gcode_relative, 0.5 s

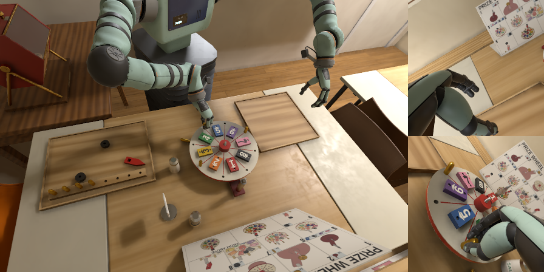R 424 -149 82, 0 -1 -100, 99 -11 0, 5, tips 12 30 104, 18 47 105, 3 48 106. L 622 193 192, -7 -29 -96, -97 26 -1, 57, tips 13 -4 104, 18 -74 105, 4 -74 105. Base. Camera 765 -479 706, -40 39 -83, 62 78 7

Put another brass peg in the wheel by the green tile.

T1 G91 G1 X0.0 Y0.0 Z0.0 A0.0 B0.0 C0.0 S9.5
T1 M100 (thumb) 0.5 -10.3 3.0
T1 M100 (index) 0.7 6.1 1.8
T1 M100 (middle) -1.0 6.0 1.9
T2 G91 G1 X0.0 Y0.0 Z0.0 A0.0 B0.0 C0.0 S57.9
